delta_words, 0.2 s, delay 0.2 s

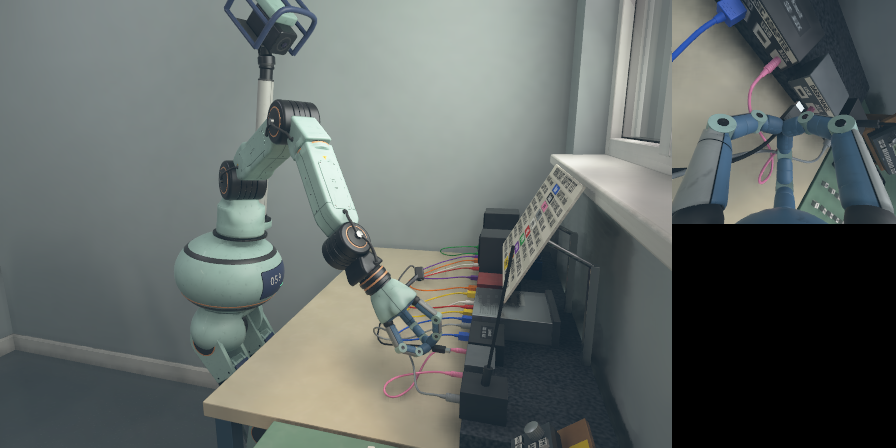R 171 417 800, 63 74 -24, -4 -27 -96, 1, tips 0 -9 133, 5 3 131, -8 6 133. Base. Camera 487, -1 21 98, 100 3 0

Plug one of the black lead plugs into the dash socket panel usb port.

R right 10 down 19 near 3 ccw 2 tipleft 1 close 1t500505497i495497498m506495495 B500500500
